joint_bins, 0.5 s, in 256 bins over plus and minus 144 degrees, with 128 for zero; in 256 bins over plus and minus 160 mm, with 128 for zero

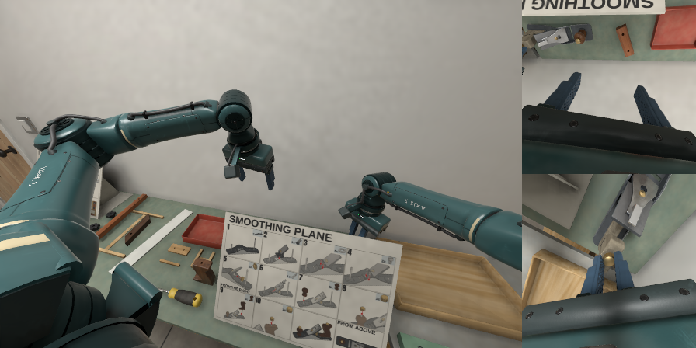R joints 88 3 -108 47 -79 75 -107, 587 -42 126, 0 0 -100, 50 86 0, 17. L joints 107 62 -89 119 88 -89 58, 449 252 332, 34 0 -94, -1 100 0, 81. Torso joints 499. Base. Camera 107 44 599, 74 42 -53, 49 -87 0

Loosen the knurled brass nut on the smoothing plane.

129 128 127 128 129 128 88 0 128 128 128 128 128 128 128 188 126 128 128 128
